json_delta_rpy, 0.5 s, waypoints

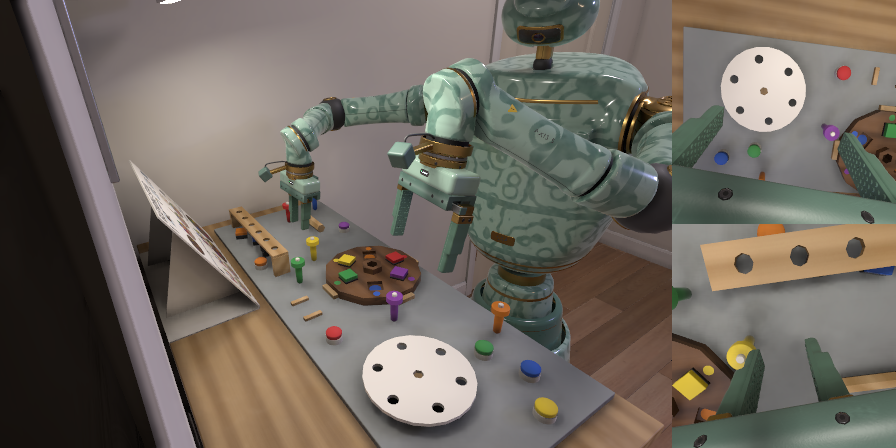R 484 -372 108, 7 -6 -100, -10 -99 6, 40. L 591 72 255, 22 -7 -97, -31 -95 0, 110. Base. Camera 1019 376 550, -59 -67 -45, -73 68 -5

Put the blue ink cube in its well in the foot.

{"right": {"position": {"x": 1.3, "y": -32.3, "z": 0.7}, "rotation": {"roll": -13.4, "pitch": 0.7, "yaw": 38.7}}, "left": {"position": {"x": 0.3, "y": 0.8, "z": -0.2}}}
